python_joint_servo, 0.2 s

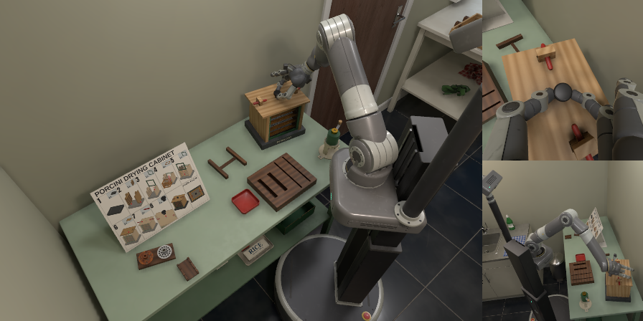R joints 58 47 -24 96 55 67 -66, 370 -557 258, 62 1 -79, 14 -98 10, 26, tips 0 -26 175, 30 106 172, 0 24 177, -30 96 176. Torso joints 982. Base. Camera 372 781 1357, 9 -63 -77, -99 -13 -1
arm.servo_j([1.016, 0.825, -0.420, 1.684, 0.959, 1.178, -1.148])
arm.gripper.move(0.026)
arm.move_thumb(0.000, -0.026, 0.175)
arm.move_index(0.030, 0.106, 0.172)
arm.move_middle(0.000, 0.024, 0.177)
arm.move_ring(-0.030, 0.096, 0.176)
torso.move(0.982)
base.move(0.000, 0.000, 0.000)

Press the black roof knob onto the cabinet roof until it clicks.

arm.servo_j([1.015, 0.833, -0.419, 1.681, 0.962, 1.172, -1.147])
arm.gripper.move(0.012)
arm.move_thumb(0.000, 0.007, 0.159)
arm.move_index(0.030, 0.108, 0.170)
arm.move_middle(0.000, -0.027, 0.147)
arm.move_ring(-0.030, 0.095, 0.176)
base.move(0.000, 0.000, 0.001)
